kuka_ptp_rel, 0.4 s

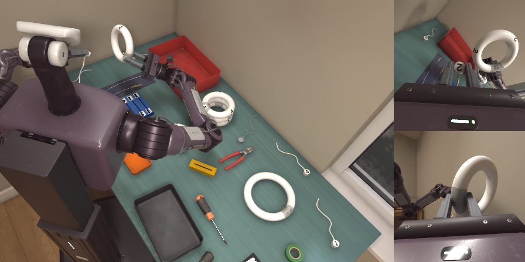R joints 41 30 -49 79 -31 65 -140, 512 24 269, -16 88 45, 99 13 9, 29. L joints -5 32 25 123 -67 -3 -82, 506 217 238, 70 -66 -27, -32 -63 71, 24. Torso joints 693. Base. Camera -386 -398 1134, 58 7 -81, 23 -97 8

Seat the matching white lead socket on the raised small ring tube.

R: PTP_REL {A1 12.38, A2 -10.83, A3 -12.48, A4 -15.61, A5 6.68, A6 2.92, A7 -11.15}
R: GRIP(0.0)
L: PTP_REL {A1 -1.13, A2 -6.46, A3 0.98, A4 4.38, A5 2.77, A6 3.43, A7 6.05}
L: GRIP(0.0)
